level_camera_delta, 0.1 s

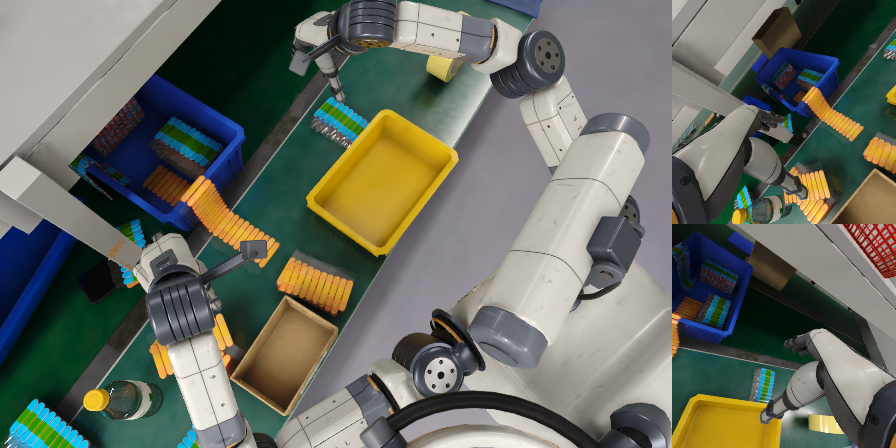R -33 647 517, 0 100 0, -61 0 79, 96, tips 15 -12 123, 21 106 124, 4 106 125, -13 107 122, -28 104 102. L -218 686 180, 0 100 0, 61 0 -79, 96, tips 15 12 123, 21 -106 124, 4 -106 125, -13 -107 122, -28 -104 102. Camera 1796, -1 94 35, 100 1 0

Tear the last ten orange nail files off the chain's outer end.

R500523500 L500524500
